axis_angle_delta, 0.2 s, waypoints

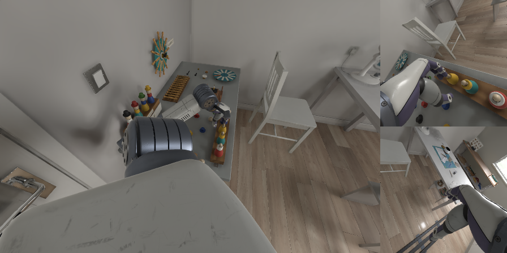R 622 66 1240, 0 0 -100, 100 0 0, 96, tips 15 -12 123, 21 106 124, 4 106 125, -13 107 122, -28 104 102. L 374 482 920, -1 0 -100, -95 -31 0, 44, tips 15 -17 125, 24 -76 126, 7 -76 125, -10 -41 62, -22 -40 56. Base. Head 71 48. Camera 77 74 1435, 22 63 -75, 94 -33 0

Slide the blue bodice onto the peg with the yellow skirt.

right position: 0.0 0.0 0.0
left position: -0.9 6.0 -0.7; gripper: 4.4; thumb: 0.0 0.0 0.0; index: 0.0 0.0 0.0; middle: 0.0 -0.1 0.0; ring: 0.0 0.0 0.2; little: 0.0 0.0 0.1
base: 0.0 0.0 0.0
